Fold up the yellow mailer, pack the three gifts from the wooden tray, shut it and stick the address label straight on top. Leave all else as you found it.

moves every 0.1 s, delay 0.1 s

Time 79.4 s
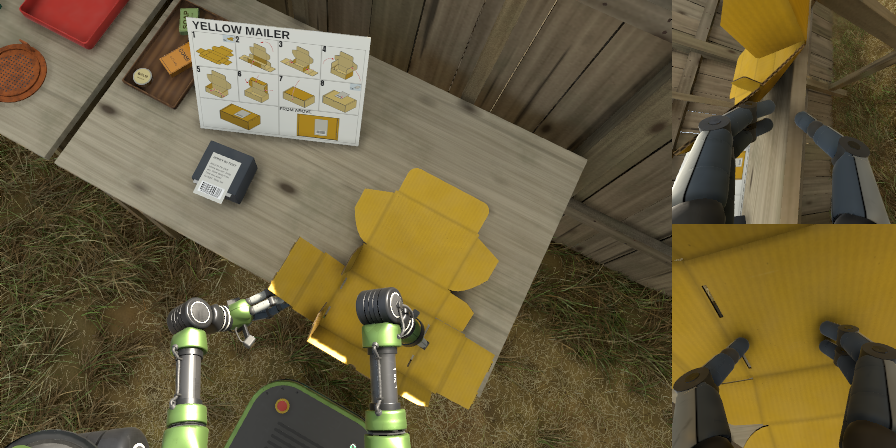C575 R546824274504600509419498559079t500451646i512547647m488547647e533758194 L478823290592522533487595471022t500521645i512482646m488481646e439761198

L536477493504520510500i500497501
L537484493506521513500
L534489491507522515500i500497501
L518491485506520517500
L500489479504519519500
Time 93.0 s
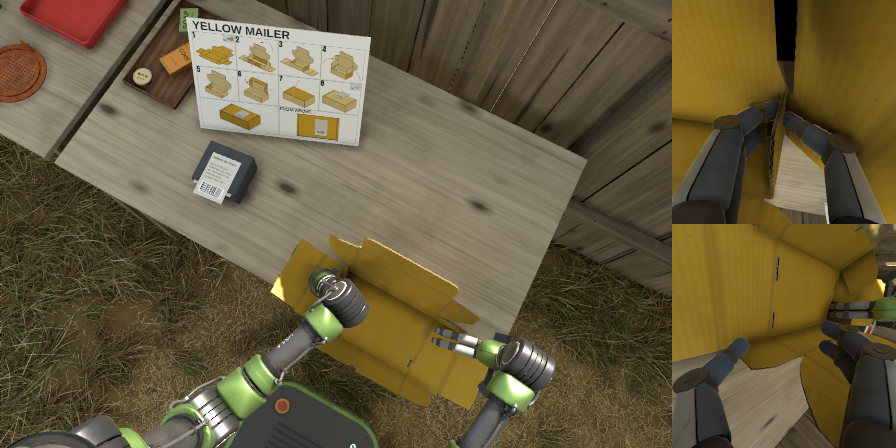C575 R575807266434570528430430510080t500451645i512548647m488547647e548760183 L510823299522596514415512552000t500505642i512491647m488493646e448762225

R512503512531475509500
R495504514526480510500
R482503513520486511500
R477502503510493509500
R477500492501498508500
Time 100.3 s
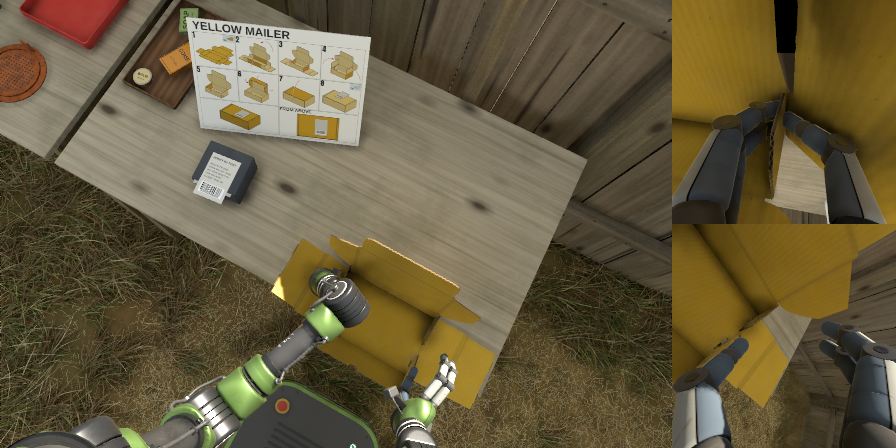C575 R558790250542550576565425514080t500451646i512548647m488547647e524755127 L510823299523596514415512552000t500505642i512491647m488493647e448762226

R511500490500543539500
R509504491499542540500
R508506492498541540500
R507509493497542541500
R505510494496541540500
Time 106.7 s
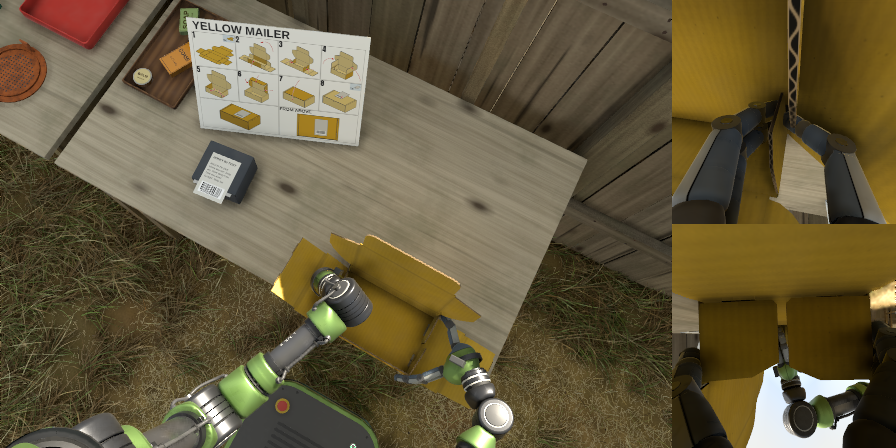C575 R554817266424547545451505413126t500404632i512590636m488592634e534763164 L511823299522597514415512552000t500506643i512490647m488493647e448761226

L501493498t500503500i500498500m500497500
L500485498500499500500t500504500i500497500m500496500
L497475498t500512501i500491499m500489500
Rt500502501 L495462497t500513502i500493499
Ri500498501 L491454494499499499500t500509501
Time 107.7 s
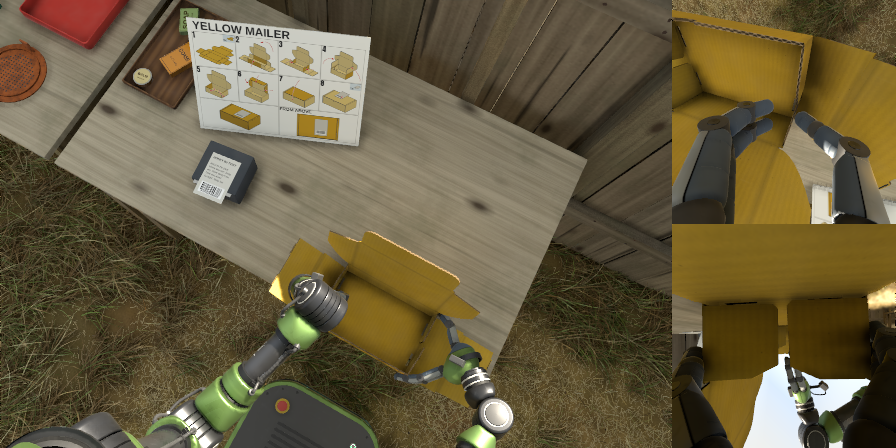C575 R554817266424547545452505413126t500407634i512588637m488590636e534763164 L500802286541591506415536538023t500521645i512480647m488480647e435763214

Rm500498502 L431501460476479471500
Rt500503502m500498502 L428509475478479472500
Ri500496502 L431516490480479473500
Rt500502501i500498501m500499500 L437522506485478473500
Ri500499501 L444526519488476474500
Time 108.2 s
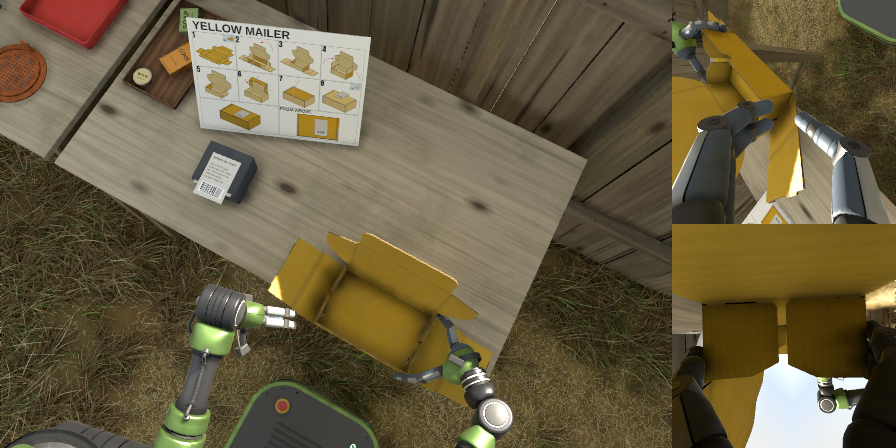C575 R554817266424547545452505413126t500408634i512586638m488589637e535763165 L476804276570571497429570502023t500521645i512480647m488480647e430760195

Rt500501500i500501500m500500499 L456526530491475475500
L469524538494474476500
L484519541495475478500
L498513538495476479500
Rm500500501 L504508529495482484500
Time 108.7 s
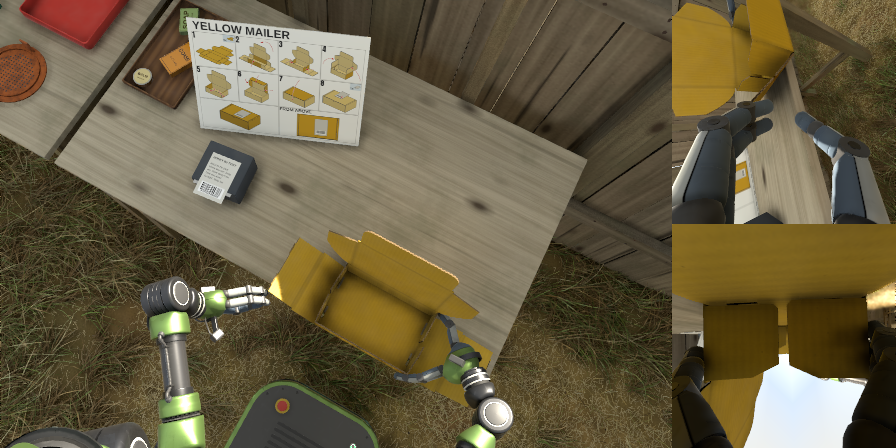C575 R554817266424547545452505413126t500408634i512588638m488590636e535763165 L463813291589541520465589472023t500521645i512480647m488480647e440762202

L505503517
hold
hold
L500500499500499500500
Rt500500501
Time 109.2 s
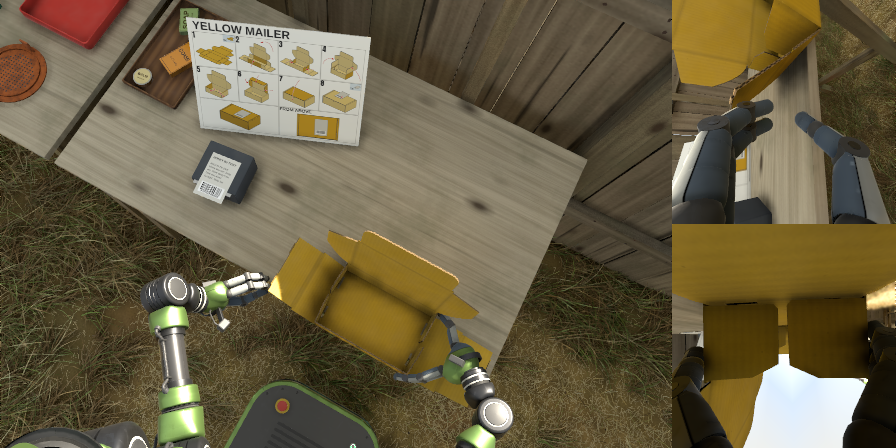C575 R554817266424547545452505413126t500408634i512588638m488591636e535763164 L465814296590535527475591467023t500521645i512480647m488480647e439762204

Ri500500499
L509497497501501498500
L525493494502503495500
Ri500501500 L538487489502504495500
L544483485502503496500
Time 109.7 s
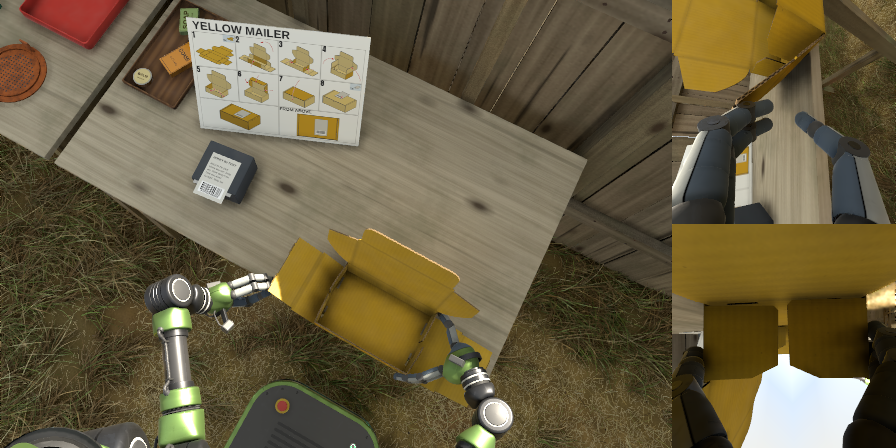C575 R554817266424547545452505413126t500407634i512588637m488591636e535763165 L471812295591531526477592468023t500521645i512480647m488480647e439762202

L546479483502505500500
L546477483502511505500
L545478486502516511500
L543482488503518517500
L541489490506519523500
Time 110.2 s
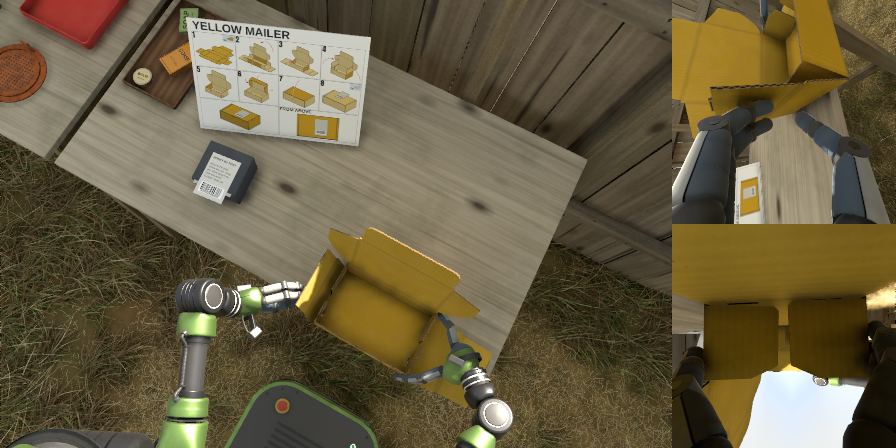C575 R554817266424547545452505413126t500407634i512589637m488591636e535763165 L487805289592537515468591474023t500521645i512480646m488480647e436761199

L539495492509519528500
Rm500498501 L534500495513520532500
L527505499516520536500
Rt500503502i500498501 L522508502519522538500
Rt500506503i500496502m500496502 L517508504522524540500i500497502
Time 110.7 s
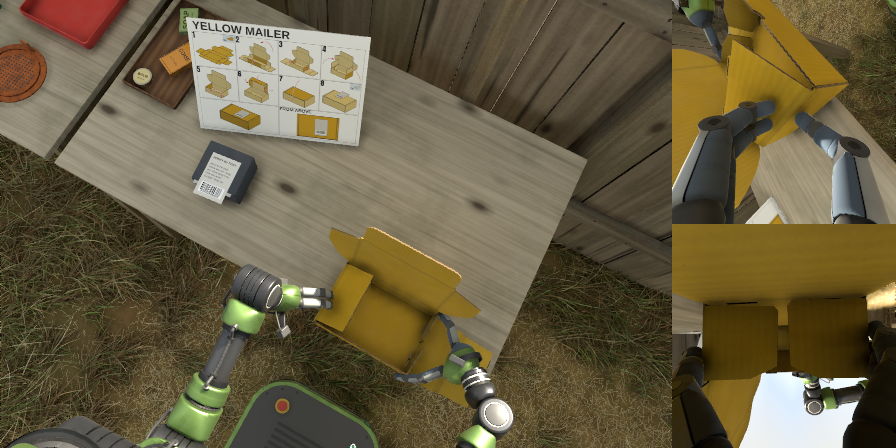C575 R554817266424547545452505413126t500406633i512589637m488590636e535763165 L500805287571570501430571500022t500521645i512482645m488480647e433762209

L514509504523525540500i500497502
Rt500506503i500495502 L511512502522524539500
Ri500495503 L509515501520520535500i500498501
Rt500503502 L507519500518515529500
Rt500502501m500499501 L505522499515509521500i500501500
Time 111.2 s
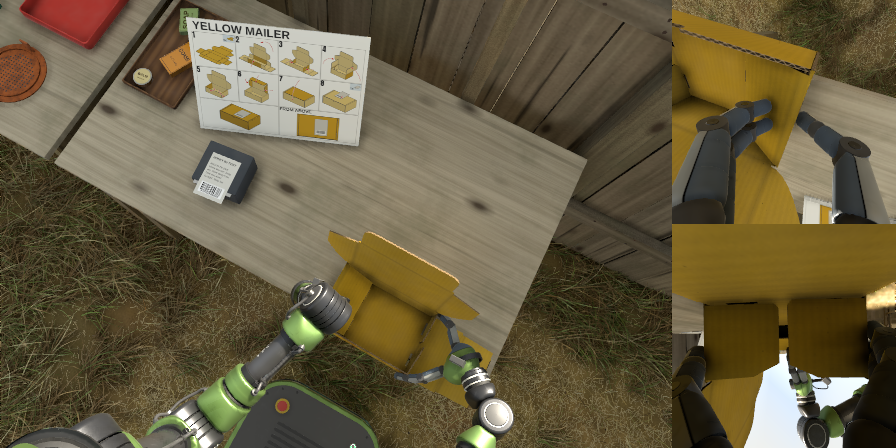C575 R554817266424547545452505413126t500409635i512587638m488589637e535763164 L505810288528596509411522539026t500522646i512478647m488480647e440763219

Rt500501501i500497502 L503524499513504514500
Rt500501501i500498501 L500521499509502508500i500503500
Rt500501501i500499501m500500501 L499515499t500497500
Rt500501501i500499500 L498509499502500502500t500496499i500503499
Rm500499500 L498505499i500503499
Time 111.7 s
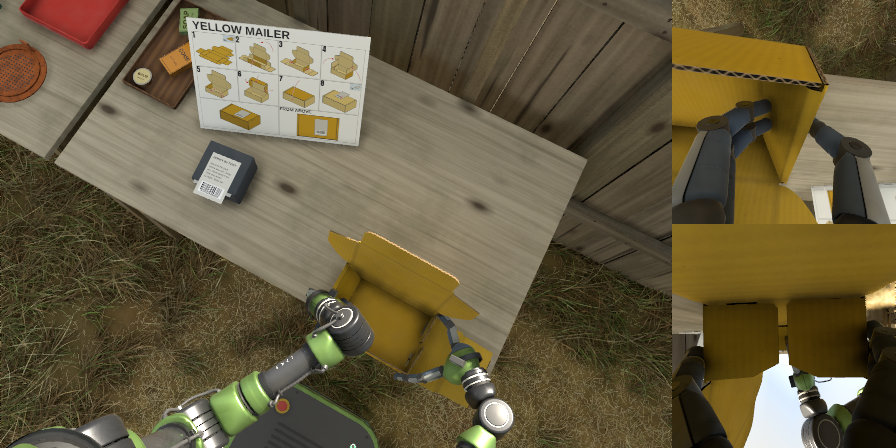C575 R554817266424547545452505413126t500408634i512587638m488590637e535763165 L506817288513597522411501546027t500524646i512478647m488480647e443762220

Ri500499500 Lt500495499i500503499m500500499
Ri500501500 Lt500495499
Lt500496499m500501500
L497502500499501500500t500498500i500501500m500504501
Rm500499501 L494501502499503499500t500499500
L492501503499503498500t500498500m500501500
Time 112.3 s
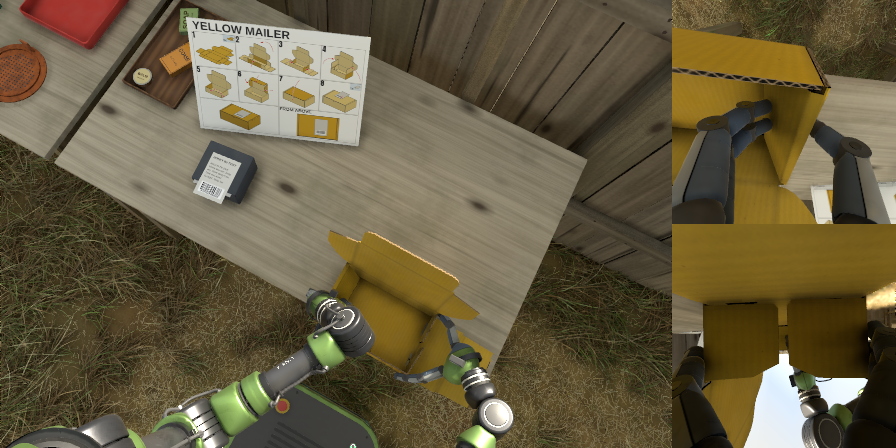C575 R554817266424547545452505413126t500408634i512588638m488589636e534763164 L506817288512597523411500546026t500523646i512479647m488480647e443762220

L490501504499502498500t500488496i500509497m500507497
L491501504498501497500t500479491i500516494m500514494
L494500503497500495500t500475488i500521491m500520491
Ri500502498m500502499 L497500501496500493500t500479490
Ri500499500m500499500 L498500501495500492500i500519493m500518493
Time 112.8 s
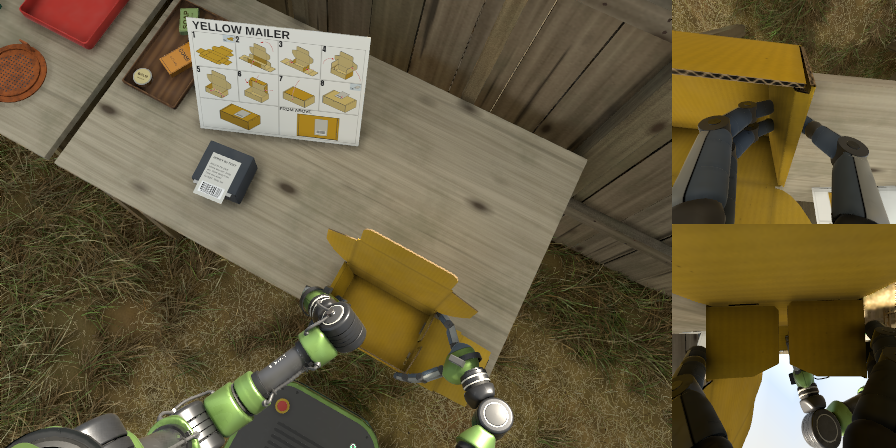C575 R554817266424547545452505413126t500409635i512588638m488589637e534763164 L503817290517596520413506549016t500517643i512482645m488484646e440763218

L498501500495500491500
Ri500499501m500499501 L498500500495500491500t500481492
L498500500496500492500
hold
Lt500482493i500515494m500517493
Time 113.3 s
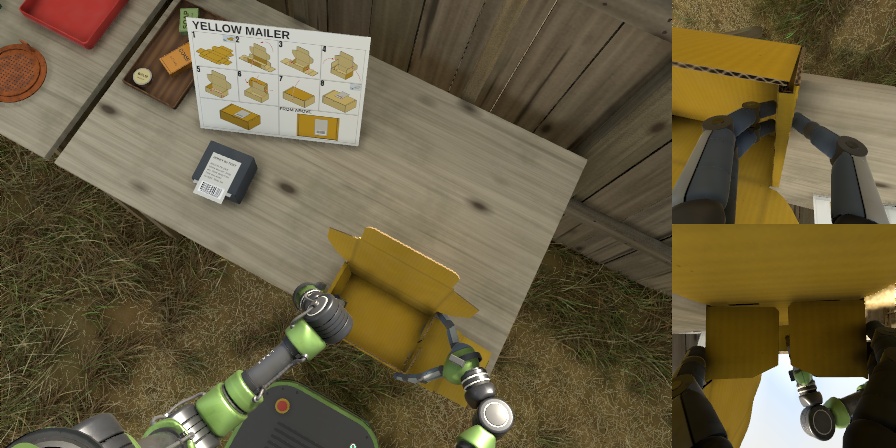C575 R554817266424547545452505413126t500408635i512588638m488590636e534763164 L503818290527595514414518548010t500514642i512486645m488486645e438763217

L500499499
Lt500484493i500512495m500516493
Li500512495
hold
L500501498502500503500
L501503498505500508500
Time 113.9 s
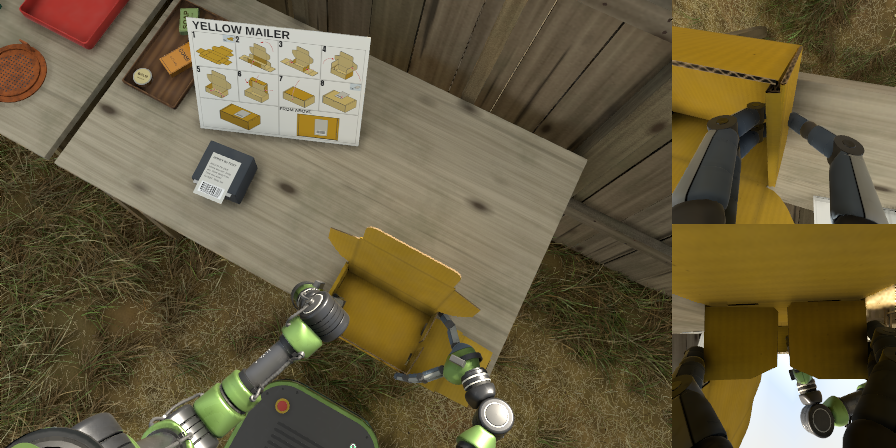C575 R554817266424547545451505413126t500407634i512588638m488590637e534763164 L503818290529595513414520548004t500511642i512491644m488490645e438763217

L502504498507500513500
L502506498509500516500
L502508498509500516500
L502510499508500515500
L501512499507500513500
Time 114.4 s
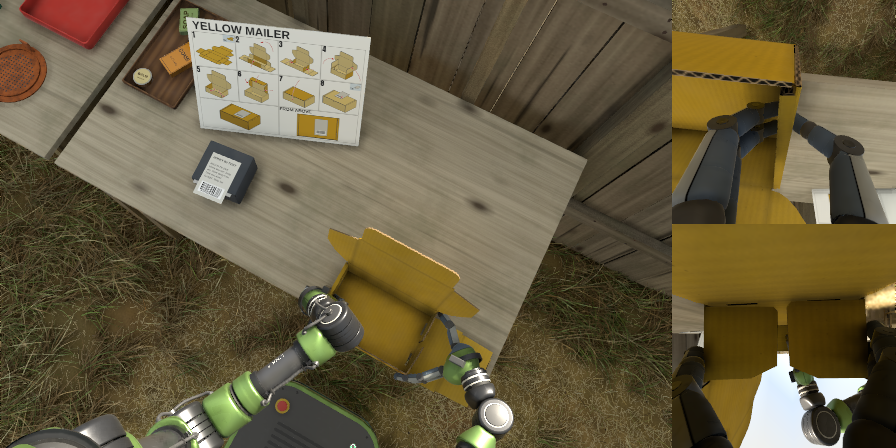C575 R554817266424547545451505413126t500407634i512588638m488590637e535763165 L503818290515596522413502549003t500511642i512491644m488491644e441763219

L500513499505500510500t500482492m500512495
L500513499504500507500
hold
L499512500
hold
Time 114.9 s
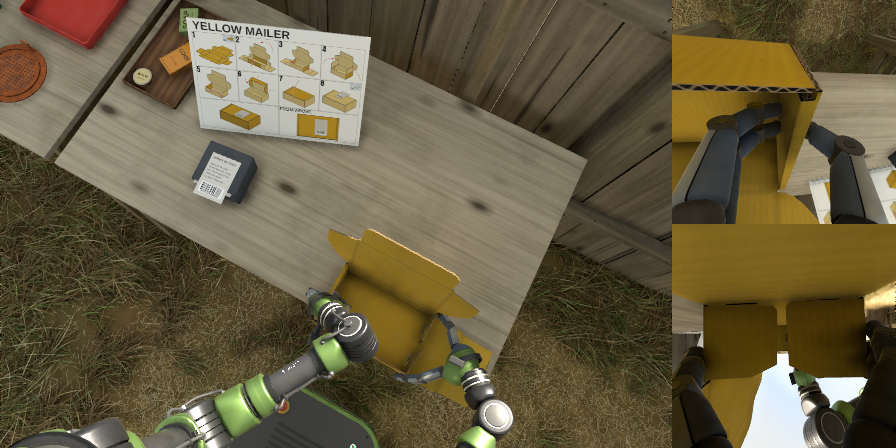C575 R554817266424546545451505413126t500407634i512588638m488589637e535763165 L504819290502595530413487548003t500512642i512491643m488492643e444762220

hold
R505498498 L498511500498500499500
R512495494t500501500 L498510500497500497500
R522489487498500497500t500499499i500501499m500501499 L498510500496500495500
R530483481496501493500t500495496i500506495m500505496 L498510500495501495500
